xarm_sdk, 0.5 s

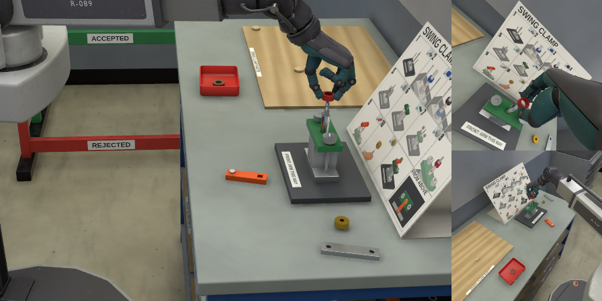R 715 -78 1051, 0 0 -100, 99 16 0, 18, tips 14 31 122, 23 64 123, 6 64 123, -8 29 64, -17 31 56. Camera 589 -1377 1661, -5 86 -50, 100 7 3
arm.set_servo_cartesian([714.6, -78.3, 1050.6, 179.8, 0.2, 99.1])
arm.set_gripper_position(163)
arm.move_thumb(14.1, 31.2, 121.5)
arm.move_index(23.1, 63.8, 122.9)
arm.move_middle(6.0, 64.1, 122.7)
arm.move_ring(-7.7, 28.9, 64.1)
arm.move_little(-16.7, 31.1, 56.2)

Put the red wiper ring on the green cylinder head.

arm.set_servo_cartesian([714.2, -78.4, 1017.3, 179.8, 0.2, 99.1])
arm.set_gripper_position(26)
arm.move_thumb(15.2, 44.4, 117.4)
arm.move_index(22.4, 57.4, 121.2)
arm.move_middle(6.3, 55.9, 119.8)
arm.move_ring(-8.0, 29.3, 62.9)
arm.move_little(-16.2, 31.1, 56.7)
